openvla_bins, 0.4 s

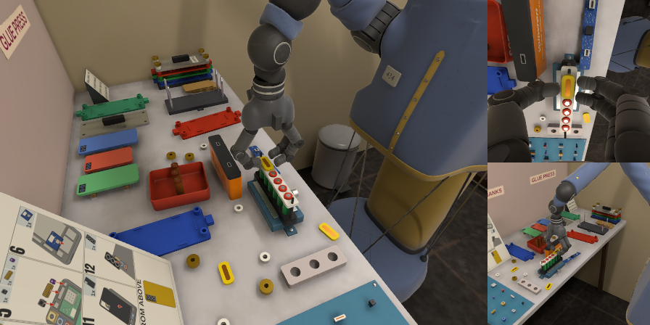R 53 0 658, 3 76 65, 93 -26 25, 25, tips 0 -26 159, 15 22 160, -15 22 160. Camera 530, -2 -75 -66

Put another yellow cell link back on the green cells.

128 123 123 128 128 128 44 128 129 128 128 128 128 128 128 128
